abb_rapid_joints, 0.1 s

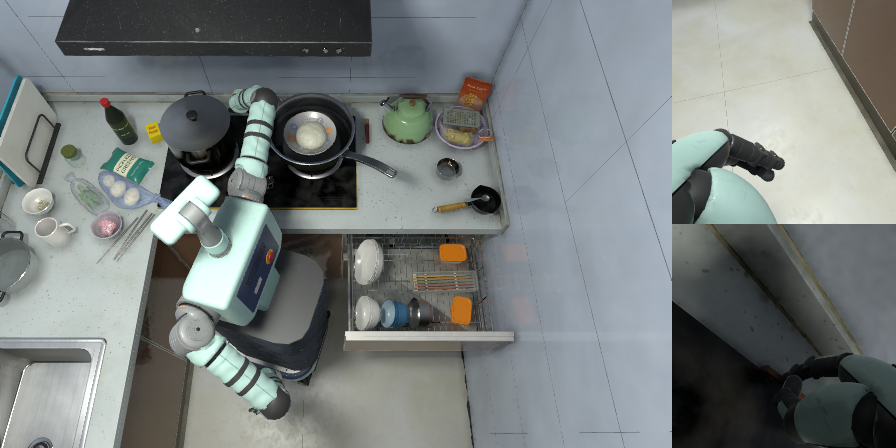R joints 49 102 -94 78 102 -69 109, 224 -721 826, -32 18 -93, -18 -98 -13, 0, tips 27 66 79, 24 93 102, 5 33 54. L joints -55 27 -30 93 106 46 18, -61 328 578, 62 -10 -78, 41 -80 43, 81, tips 13 10 103, 18 -89 104, 3 -89 105. Torso joints 236. Base. Camera -403 360 2390, 12 -41 -91, -96 -29 0
T_ROB_R: MoveAbsJ [48.7,102.4,-93.6,77.7,102.2,-69.5,109.5], vmax, fine, tool0;
T_ROB_R: g_MoveTo 0.0;
T_ROB_R: Set_thumb [27.4,65.9,79.1];
T_ROB_R: Set_index [24.3,92.7,101.7];
T_ROB_R: Set_middle [4.6,33.3,54.1];
T_ROB_L: MoveAbsJ [-54.9,26.9,-30.0,93.5,106.3,45.8,18.3], vmax, fine, tool0;
T_ROB_L: g_MoveTo 80.6;
T_ROB_L: Set_thumb [12.7,10.3,103.3];
T_ROB_L: Set_index [17.8,-89.0,104.3];
T_ROB_L: Set_middle [3.4,-89.5,105.3];
Set_torso [236.4];
Set_base [0.0,0.0,0.0];

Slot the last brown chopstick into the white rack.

T_ROB_R: MoveAbsJ [48.3,101.7,-93.7,77.0,102.1,-69.0,109.4], vmax, fine, tool0;
T_ROB_R: Set_thumb [27.3,65.8,79.1];
T_ROB_R: Set_index [24.3,92.7,101.8];
T_ROB_R: Set_middle [4.6,33.4,54.3];
